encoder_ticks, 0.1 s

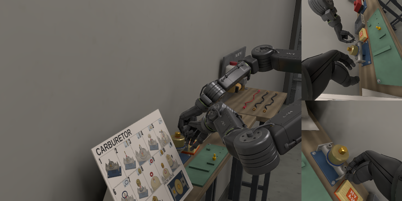R joints 89 29 -114 93 50 -46 70, 580 -63 96, -1 0 -100, 95 31 -1, 6, tips 13 28 104, 20 47 105, 6 48 105, -8 35 50, -18 34 46. L joints 47 54 -67 124 30 -51 10, 497 129 129, 44 13 -89, -52 84 -14, 26, tips 12 -20 104, 20 -59 105, 5 -59 105, -8 -34 55, -18 -33 50. Torso joints 859. Base. Camera 95 1419 661, 39 -88 -27, -91 -42 5
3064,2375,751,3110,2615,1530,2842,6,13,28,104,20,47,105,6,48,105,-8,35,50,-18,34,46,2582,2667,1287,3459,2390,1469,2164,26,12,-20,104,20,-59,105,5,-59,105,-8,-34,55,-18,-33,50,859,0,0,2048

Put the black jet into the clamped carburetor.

3058,2333,763,3060,2625,1513,2861,0,14,33,103,20,45,104,5,45,104,-8,35,50,-18,34,46,2581,2667,1286,3458,2388,1471,2164,26,13,-20,104,20,-58,106,5,-59,105,-9,-34,56,-18,-33,49,859,0,0,2048
